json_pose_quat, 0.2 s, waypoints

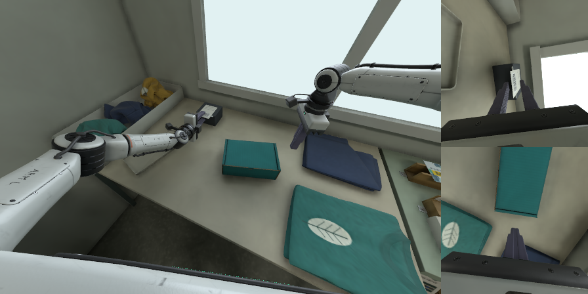R 563 -233 146, 0 0 -100, 100 0 0, 0. L 784 182 83, 95 -16 -26, 25 -4 97, 31. Base. Head 7 49. Camera 148 9 574, 66 8 -75, 12 -99 0
{"right": {"position": [0.563, -0.233, 0.146], "rotation": [0.000, 0.706, 0.708, 0.001], "gripper": 0.000}, "left": {"position": [0.784, 0.182, 0.083], "rotation": [0.466, 0.606, 0.511, 0.394], "gripper": 0.031}, "base": [0.000, 0.000, 0.000], "head": [0.116, 0.849]}

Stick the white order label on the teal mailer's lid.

{"left": {"position": [0.791, 0.181, 0.081], "rotation": [0.464, 0.605, 0.514, 0.393]}, "head": [0.117, 0.847]}
